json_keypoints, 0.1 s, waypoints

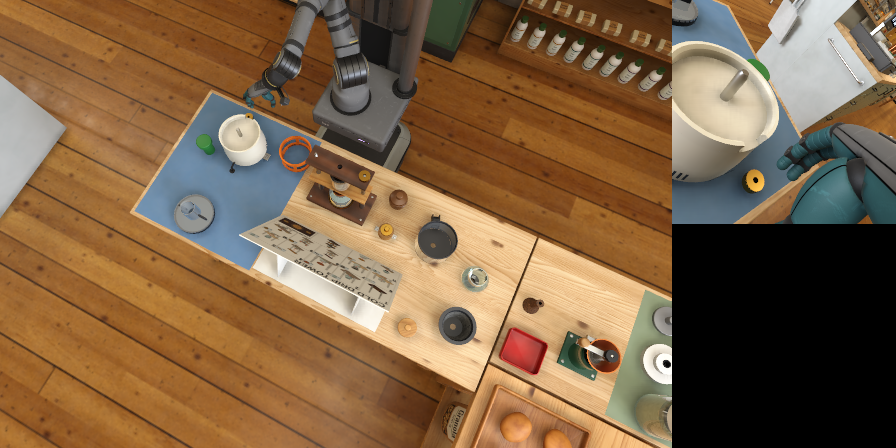R 309 -187 117, 0 1 -100, 42 -91 -1, 54, tips 13 6 104, 18 73 105, 3 73 105. Base. Camera 848 397 1346, -23 -15 -96, -46 89 -3
{"arm": {"points": [308.9, -187.9, 237.2, 293.4, -153.2, 117.5, 324.0, -220.2, 116.8], "thumb": [13.0, 6.5, 104.1], "index": [17.9, 72.5, 105.0], "middle": [3.3, 72.8, 105.3]}, "base": [0.0, 0.0, 0.000]}

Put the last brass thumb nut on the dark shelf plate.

{"arm": {"points": [313.0, -226.1, 202.7, 300.8, -191.3, 82.7, 326.6, -260.3, 82.7], "thumb": [13.0, 6.3, 104.1], "middle": [3.5, 72.3, 105.0]}}
